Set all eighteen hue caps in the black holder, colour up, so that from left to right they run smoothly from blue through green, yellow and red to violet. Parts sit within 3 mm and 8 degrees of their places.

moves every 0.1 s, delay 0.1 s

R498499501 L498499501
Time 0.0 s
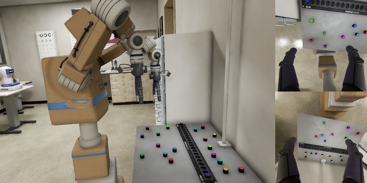C513 R499551449500600500488500599126t500426646i500574647e481470397 L524569517500600500512500401126t500575646i500426647e487489556

R498496501e506503500 L498496501
R499490501e514504499 L498490501e500492498
R499482501e519501500 L499482501e500484499
R499475501e519496501 L499475501e499478498
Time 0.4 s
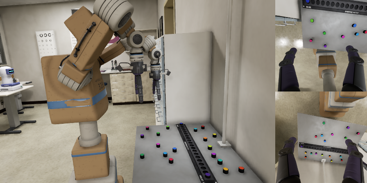C513 R499549449500600500488500599126t500426646i500574647e483471396 L524567517500600500512500401126t500575646i500426647e486487556

R498470501e514491502 L498470501e498475497
R498473501e508486502 L498473501e498477497
R498475501e503481502 L498475501e499478498
R498476501e501479502 L498476501e500478498
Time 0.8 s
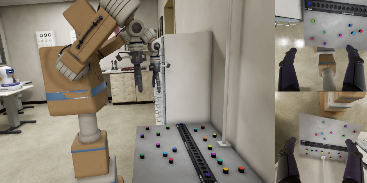C513 R499538449500600500488500599126t500426646i500574647e488467396 L524556517500600500511500401126t500575646i500426647e486477556

R498478501e502479502 L498478501e500480498
R498484501e503482501 L498484501e502483499
R499491501e503489501 Le502490500
hold
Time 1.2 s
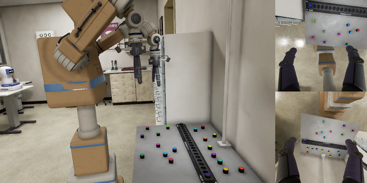C513 R498530449500600500488500599126t500426646i500574647e489458396 L524548517500600500511500401126t500575646i500426647e486468556

hold
hold
hold
B500500501
B496499509
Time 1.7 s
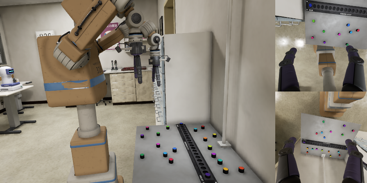C513 R499530449500600500488500599126t500426646i500574647e489457396 L524548517500600500511500401126t500575646i500426647e486467556

B489496526
B481493544
B477492556
L496498501 B475491559
